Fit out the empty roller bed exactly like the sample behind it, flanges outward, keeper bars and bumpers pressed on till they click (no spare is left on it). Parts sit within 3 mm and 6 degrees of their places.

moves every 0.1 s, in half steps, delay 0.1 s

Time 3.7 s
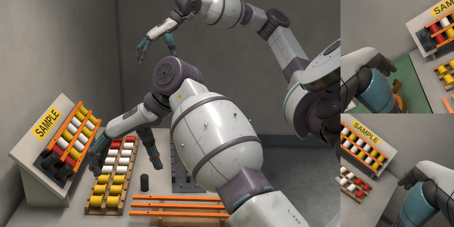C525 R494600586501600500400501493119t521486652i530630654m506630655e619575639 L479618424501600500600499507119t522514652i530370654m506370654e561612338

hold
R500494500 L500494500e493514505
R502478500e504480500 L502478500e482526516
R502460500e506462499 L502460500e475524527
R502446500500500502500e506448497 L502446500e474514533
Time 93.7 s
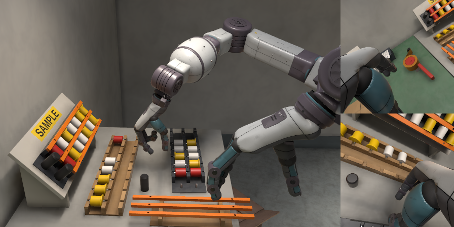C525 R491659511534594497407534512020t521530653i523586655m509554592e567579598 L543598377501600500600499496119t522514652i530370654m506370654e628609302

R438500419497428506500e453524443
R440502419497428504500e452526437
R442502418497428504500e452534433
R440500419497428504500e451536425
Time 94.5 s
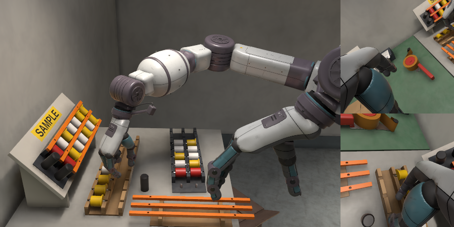C525 R467659481520596521436529429020t521530653i523586655m509554592e549589572 L543598377501600500600499496119t522514652i530370654m506370654e628608302

R442504422496428502500e458542372
R445512426496430502500e467538363
R452516435498440502500e475532360
R468520455498458502500e485526395
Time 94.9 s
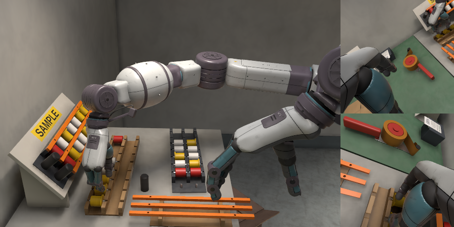C525 R453660464505597525484525405020t521530653i523586655m509554592e540601539 L543598377501600500600499496119t522514652i530370654m506370654e628609302

R481514476500476502500
R491506495500490502500
hold
R500500502
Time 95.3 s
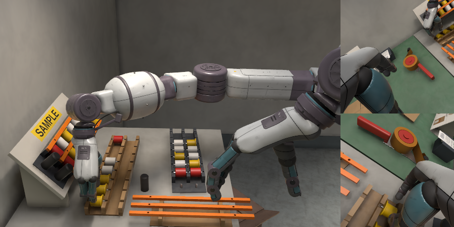C525 R449663459501597525499525403020t521530653i523586655m509554592e539603530 L543598377501600500600499496119t522514652i530370654m506370654e629608302

hold
hold
R500508500
R500518500
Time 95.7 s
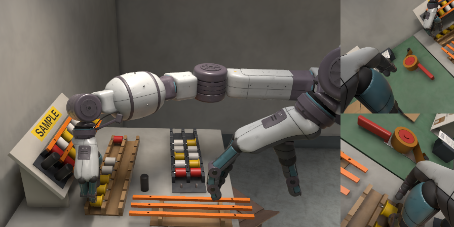C525 R449663459501597525499525403020t521530653i523586655m509554592e539603531 L543598377501600500600499496119t522514652i530370654m506370654e629608302

R501538506502500500500
R501548510t500502500i500498500
R501544510t500505500i500495500
R499526506i500495500
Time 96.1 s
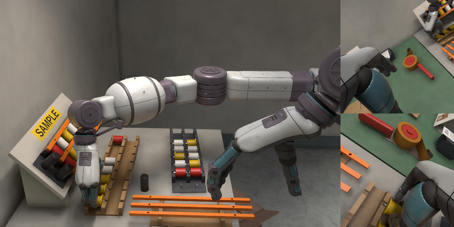C525 R450670460501597526499526403018t521531653i523585655m509554592e539607532 L543598377501600500600499496119t522514652i530370654m506370654e629608302

R500512502t501505500i501494500
R500502500t500501500i500498500
Rt501505499i501495499m500500498
Rt501507498i501493498m500499496
